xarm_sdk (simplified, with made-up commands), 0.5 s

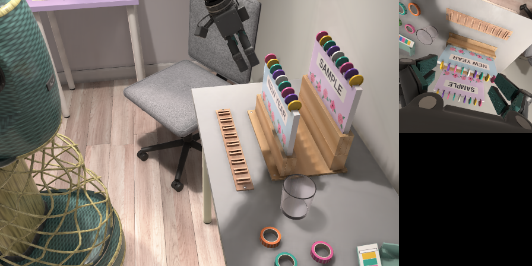R 776 -79 357, 43 7 -90, -17 99 0, 112. Camera 702 -958 874, -4 74 -67, 100 4 -2
arm.set_servo_cartesian([775.8, -79.4, 357.5, -179.8, 25.8, -170.3])
arm.set_gripper_position(848)

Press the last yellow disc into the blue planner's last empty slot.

arm.set_servo_cartesian([774.3, -77.7, 358.0, -180.0, 25.6, -170.3])
